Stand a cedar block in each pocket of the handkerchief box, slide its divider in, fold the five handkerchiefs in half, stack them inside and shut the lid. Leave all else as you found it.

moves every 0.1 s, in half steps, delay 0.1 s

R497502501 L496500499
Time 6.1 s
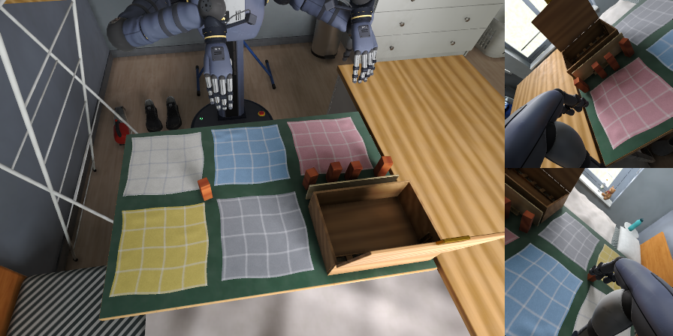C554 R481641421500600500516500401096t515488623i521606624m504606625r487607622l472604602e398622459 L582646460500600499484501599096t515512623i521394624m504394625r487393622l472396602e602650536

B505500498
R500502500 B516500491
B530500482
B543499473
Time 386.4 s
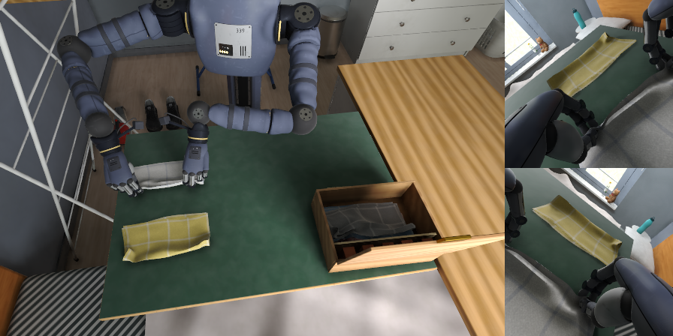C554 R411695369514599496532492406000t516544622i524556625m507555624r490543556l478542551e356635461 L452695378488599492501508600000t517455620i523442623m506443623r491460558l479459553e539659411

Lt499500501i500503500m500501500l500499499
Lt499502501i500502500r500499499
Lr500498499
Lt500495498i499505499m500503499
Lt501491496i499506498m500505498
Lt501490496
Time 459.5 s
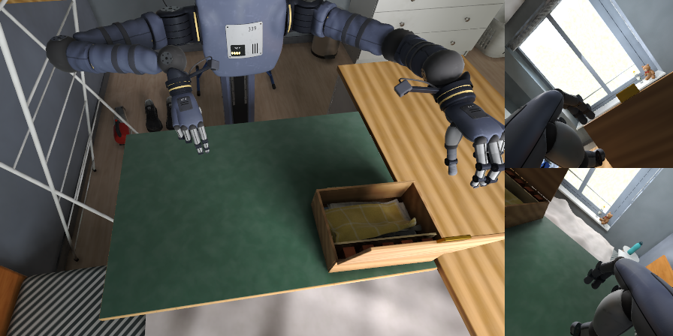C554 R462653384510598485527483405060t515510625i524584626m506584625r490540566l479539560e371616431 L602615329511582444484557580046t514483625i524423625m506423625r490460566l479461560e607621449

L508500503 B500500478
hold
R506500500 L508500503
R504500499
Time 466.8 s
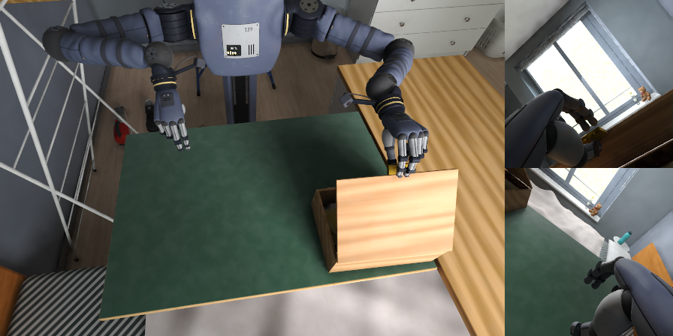C554 R453653386509598484519483403060t515510625i524584626m506584625r490540566l479539560e365616440 L585634348509569429491572569021t515471624i524436625m507436625r490459566l479461559e620637467

L496532530496500501500t500499500
L496534528496500501500
L497534527496500499500
L498530525496500499500
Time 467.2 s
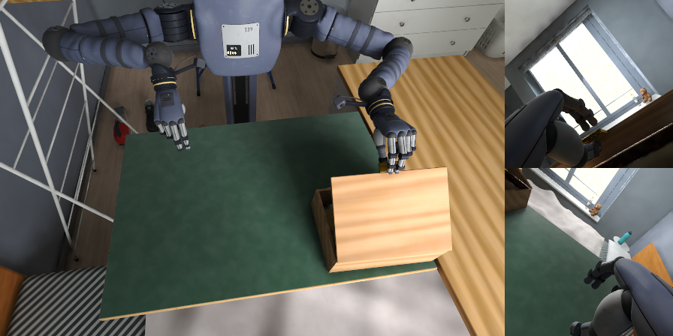C554 R453653386509598484519483403060t515510625i524584626m506584625r490540566l479539560e365616440 L585641355509567426492574566021t515471624i524436625m507436625r490459566l479460559e622640474

L497530520496500501500
L498528518496500501500t501498500
L498528516496500499500e506500519
L499524515
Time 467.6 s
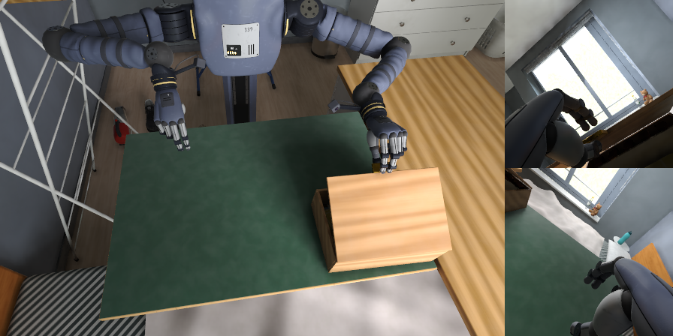C554 R453653386509598484519483403060t515510625i524584626m506584625r490540566l479539560e365616440 L584647359509565424492576564021t515471624i524436625m507436625r490459566l479460559e623642478

L498520512498500499500
L500512506t500499500
hold
hold
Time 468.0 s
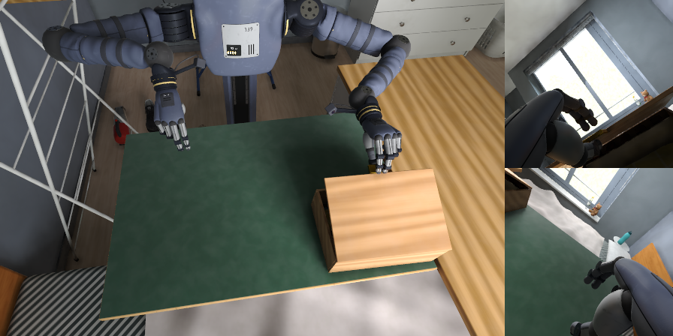C554 R453653386509598484519483403060t515510625i524584626m506584625r490540566l479539560e365616440 L584652361510563423492577563020t515470624i524436625m507436625r490459566l479461559e623643481

hold
L499510504
L499520510498500499500
L498528512496500501500t499499500
L499530510496500501500
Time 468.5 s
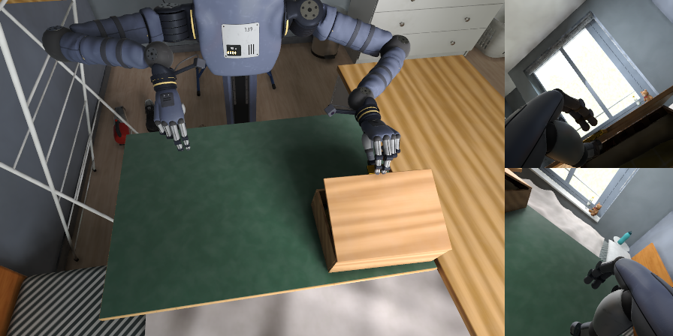C554 R453653386509598484519483403060t515510625i524584626m506584625r490540566l479539560e365616440 L584654362510563423493578562020t515470625i524436625m507436625r490459566l479461559e623643482

L499530510
L499530508496500499500
L499528508
L500528506497500501500
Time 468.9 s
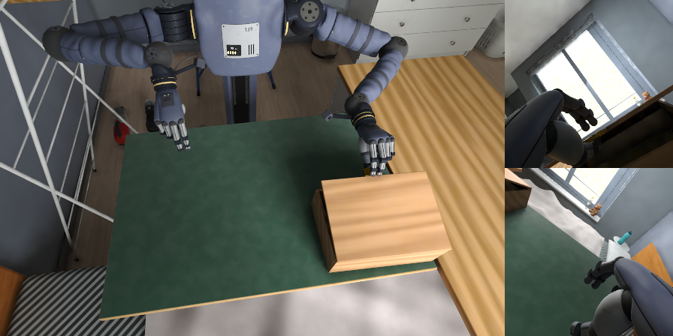C554 R453653386509598484519483403060t515510625i524584626m506584625r490540566l479539560e365616440 L583660364510561421493580560020t515470625i524436625m507436625r490459566l479460559e623646484

L500526506497500501500t500499499
L499524504496500499500
L499522504
L501522503498500499500
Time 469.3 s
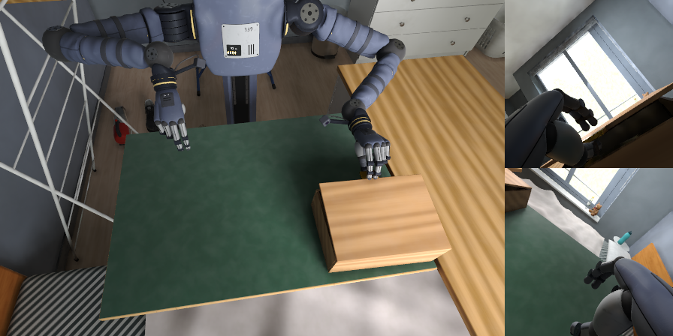C554 R453653386509598484519483403060t515510625i524584626m506584625r490540566l479539560e365616440 L583666365510559420493581558020t515470624i524436625m507436625r490459566l479461559e623649485

L501520503
L499518502498500499500
L499514502t501500500
L499512502498500499500
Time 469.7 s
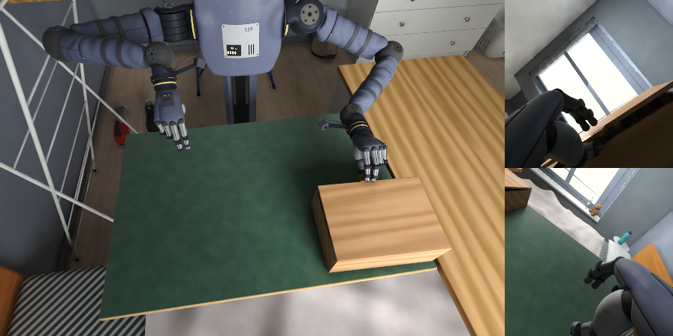C554 R453653386509598484519483403060t515510625i524584626m506584625r490540566l479539560e365616440 L583670366510558419493582557020t515470624i524436625m507436625r490459566l479461559e622651485

L500510500
L500510500
L500508500
L500508500
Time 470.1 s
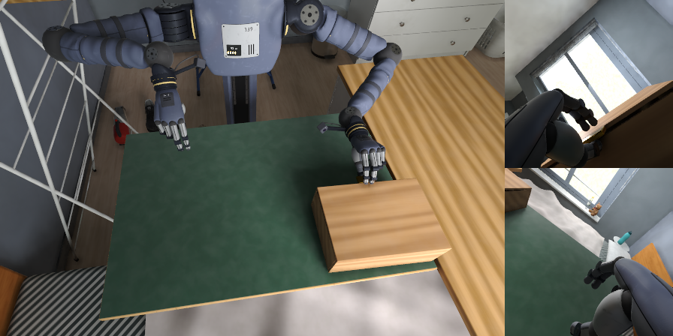C554 R453653386509598484519483403060t515510625i524584626m506584625r490540566l479539560e365616440 L583672366510557418493582556020t515471624i524436625m507436625r490459566l479461559e621652485

L500506500497500501500t500499500
L499506502
L499506502
L500504500
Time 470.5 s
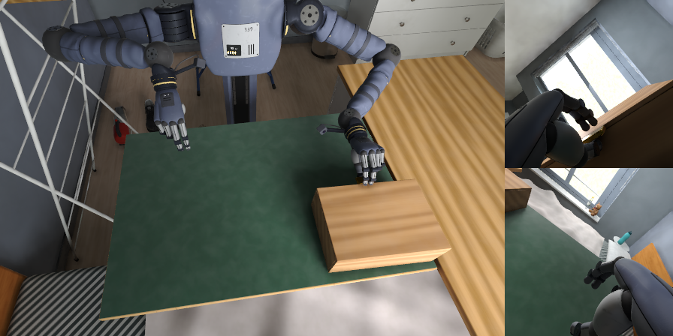C554 R453653386509598484519483403060t515510625i524584626m506584625r490540566l479539560e365616440 L583674366510556418493583555020t516470624i524436625m507436625r490459566l479461559e621653486

L500504500t499501500
L500504500
hold
hold
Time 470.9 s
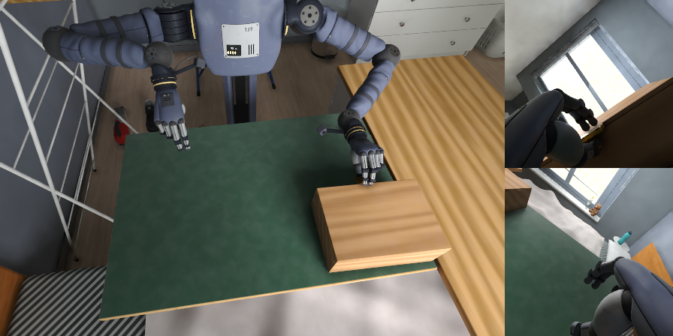C554 R453653386509598484519483403060t515510625i524584626m506584625r490540566l479539560e365616440 L583675366510556418493583555020t515471624i524436625m507436625r490459566l479461559e621654486

hold
Rt500496500i500504500m500504500 L498500506t500505500i500495500m500495500
L498498512
Rt500496500 L498498516
Rt500496500i500503500m500503500 L498498518t500503500i500497500m500497500
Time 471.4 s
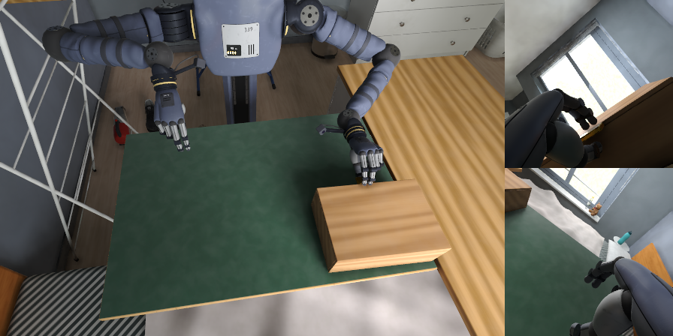C554 R453653386509598484519483403065t515507625i524587626m506587625r490540566l479539560e365616440 L583675367510556418493583556027t515474624i524432625m507432625r490459566l479461559e621654486

Rt500493500i500506500m500506500 L496498522t500509500i500491500m500490500
Ri500506500m500506500 L495498526i500491500
L496498530e509480516
L497498533e511474517
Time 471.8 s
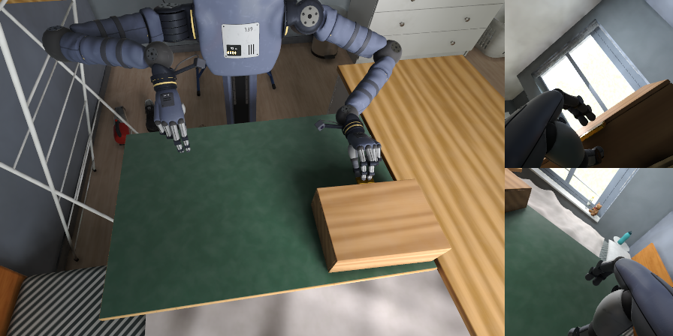C554 R453653386509598484519483403077t515501625i524593626m507593625r490540566l479539560e365616440 L582675372510556418493583556043t515482624i524424625m507424625r490459566l479461559e622652489

L497496533
Rt500495500i500505500m500505500 L497496533t501504500i500497500m500497500
Rt500494500i500506500m500506500 L497488533506500500500t500512500i500489500m500489500
L495476532515500501500t500515500i500485500m500486500
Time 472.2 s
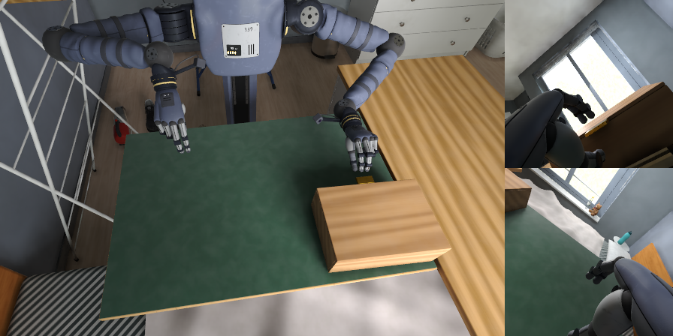C554 R453653386509598484519483403082t515498625i524595626m507595625r490540566l479539560e365616440 L582674379510556418493583555049t515485624i524421625m507421625r490459566l479461559e624647493

L496462530525500502500
L496454530531502502500
L497450527533502503500i500499500
Rt500496499i500505499m500505500 L496452524535500504500t500504500i500497500m500496500
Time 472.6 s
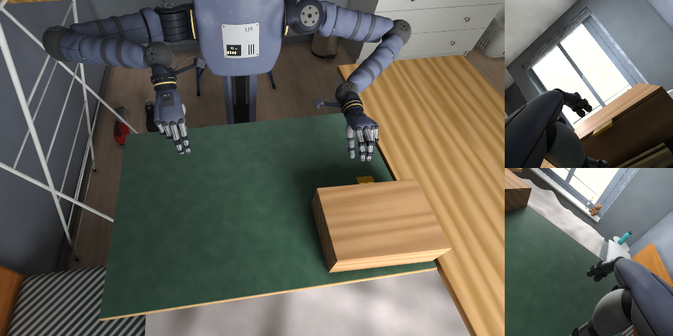C554 R453653386509598484519483403092t515493625i524600626m507600625r490540566l479539560e365616440 L581667386509568428492573568077t515499624i524407625m507407625r490459566l479461559e627636497

Rt500495498m500506500 L495458520532500505500t500511499i500492500m500488500
Ri500504499 L496464518528500504500t501512499i500491500m500487500
L498466516527500503500
L497466514528500504500i500495499
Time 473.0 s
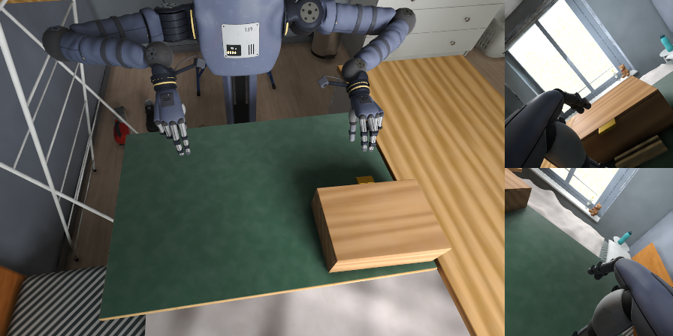C554 R453653386509598484519483403096t515489623i524605624m507605625r490540566l479539560e365616440 L580659391507583445490556582096t515509624i524399625m507397626r490459566l479461559e627629499

Rt500499500 L498468512528500504500
L498470512527500503500
L499474510525500502500
L497476509522500504500
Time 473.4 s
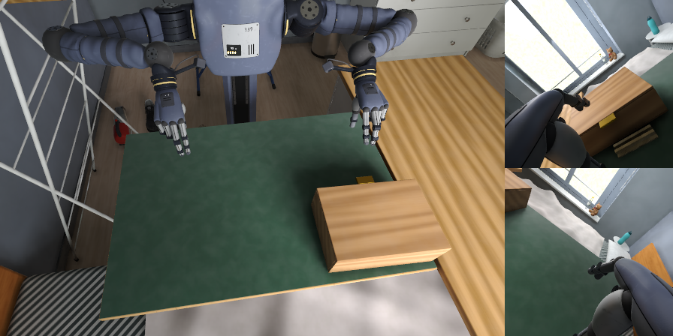C554 R453653386509598484519483403096t515487623i524606624m507606625r490540566l479539560e365616440 L579652394505592462489538592096t515512623i524395625m507393626r490459566l479461559e627629496

L497478508518500502500
L498484506515502501500
L499492502
hold
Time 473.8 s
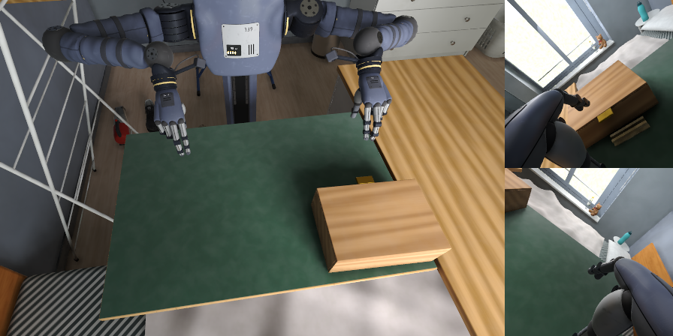C554 R453653386509598484519483403096t515487623i524606624m507606625r490540566l479539560e365616440 L579648396503597475489525596096t515512623i524395625m507393626r490459566l479461559e627631490

hold
hold
hold
hold
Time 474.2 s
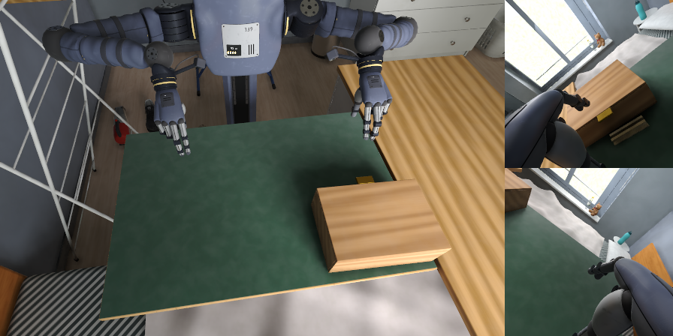C554 R453653386509598484519483403096t515487623i524606624m507606625r490540566l479539560e365616440 L579647396503597476489524596096t515512623i524395625m507393626r490459566l479461559e627631489

hold
hold
hold
hold
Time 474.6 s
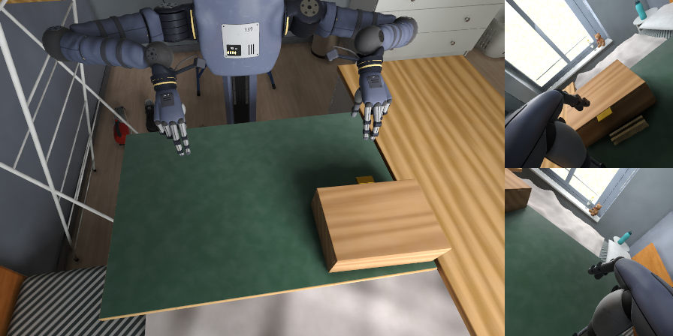C554 R453653386509598484519483403096t515487623i524606624m507606625r490540566l479539560e365616440 L579647396503597476489524596096t515512623i524395625m507393626r490459566l479461559e627631489

done
